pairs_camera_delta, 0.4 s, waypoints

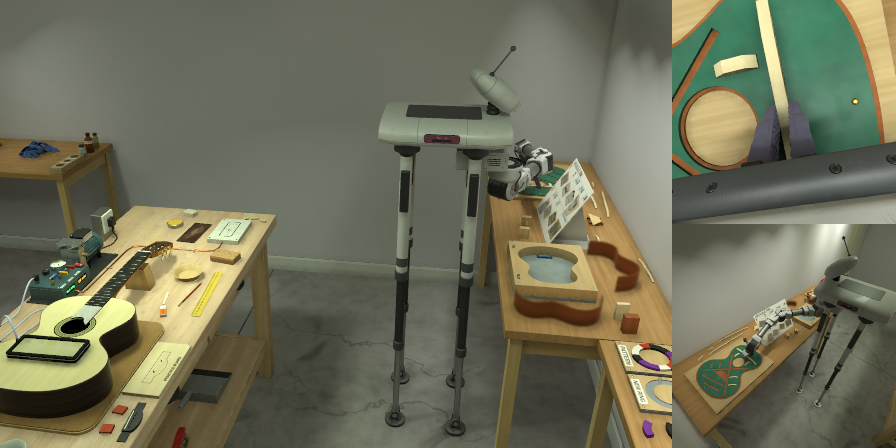R 1040 -201 3247, 46 83 31, -18 42 -89, 11. Base. Camera 1256, -1 -90 -43

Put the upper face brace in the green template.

position x=-2 y=+2 z=+1 rotation rx=+0.0 ry=-0.1 rz=+0.4 grip=-11 | base forward=+0 left=+0 turn_left=+0.0
